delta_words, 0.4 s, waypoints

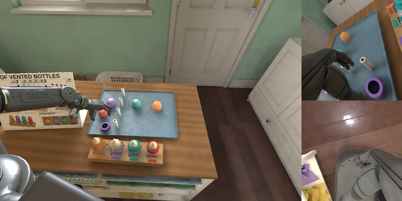R 273 965 -50, -46 56 69, 22 83 -52, 81, tips 13 -10 103, 18 89 104, 3 90 105, -11 90 102, -24 88 86. L -246 600 434, 0 100 0, -89 0 -46, 63, tips 13 -1 104, 20 -77 105, 5 -77 105, -9 -33 55, -18 -33 50. Base. Head 22 48. Camera 1469, 0 74 67, 100 0 0

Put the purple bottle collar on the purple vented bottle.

R right 0t500500500i500500500 L down 90 near 5 tipaway 0 open 1t500500500i500500500m500501500r500500500l500500499 B500500500 E501500
